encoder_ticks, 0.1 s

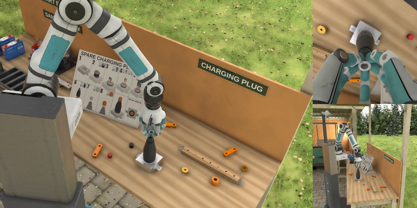R joints 76 19 127 0 33 -111, 157 -397 199, 0 0 -100, 82 58 0, 17, tips 0 -16 146, 15 -5 147, 9 13 147, -10 14 146, -16 -5 146. Torso joints 831. Base. Camera -841 -476 1207, 76 5 -65, 11 -99 5
2915,2269,3497,2048,2425,780,17,0,-16,146,15,-5,147,9,13,147,-10,14,146,-16,-5,146,831,0,0,2048

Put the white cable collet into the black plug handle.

2913,2269,3499,2048,2424,782,2,0,-4,139,-2,3,136,-1,-4,135,-2,-2,136,0,3,137,831,0,0,2048
